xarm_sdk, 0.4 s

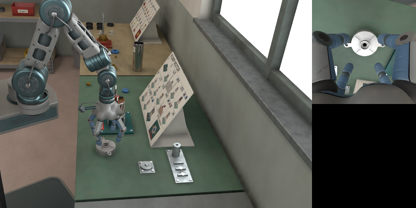R 263 -295 80, 0 0 -100, 87 49 0, 86, tips 0 -53 158, 52 0 157, 0 52 157, -52 0 157. Base. Camera -338 -1310 919, 55 66 -50, 80 -60 8
arm.set_servo_cartesian([263.1, -295.4, 79.9, 179.9, 0.0, 119.5])
arm.set_gripper_position(456)
arm.move_thumb(0.0, -53.2, 157.5)
arm.move_index(51.9, 0.0, 157.4)
arm.move_middle(0.0, 51.8, 157.5)
arm.move_ring(-52.4, 0.0, 157.5)
base.move(0.0, 0.0, 0.0)

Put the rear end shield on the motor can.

arm.set_servo_cartesian([262.8, -292.8, 54.7, 180.0, 0.0, 120.0])
arm.set_gripper_position(479)
arm.move_thumb(0.0, -54.7, 157.8)
arm.move_index(54.7, 0.0, 157.9)
arm.move_middle(0.0, 54.2, 158.0)
arm.move_ring(-54.7, 0.0, 157.9)
